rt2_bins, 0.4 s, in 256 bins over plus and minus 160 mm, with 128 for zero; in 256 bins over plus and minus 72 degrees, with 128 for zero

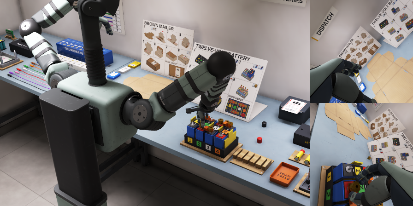R 418 -198 129, 0 1 -100, 72 69 0, 25, tips 12 21 104, 20 58 105, 5 59 105, -8 34 56. L 433 358 401, 0 0 -100, -100 0 0, 81, tips 13 10 103, 18 -89 104, 3 -89 105, -11 -90 102. Base. Camera -822 -1018 1087, 66 57 -50, 63 -78 -6

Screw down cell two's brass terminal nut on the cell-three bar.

0 128 128 128 128 128 215 175 128 128 128 128 128 128 128 128 128 128 128 128 128 128 128 128 128 128 0 128 128 128 128 128 128 128 128 128 128 128 128 128 128 128
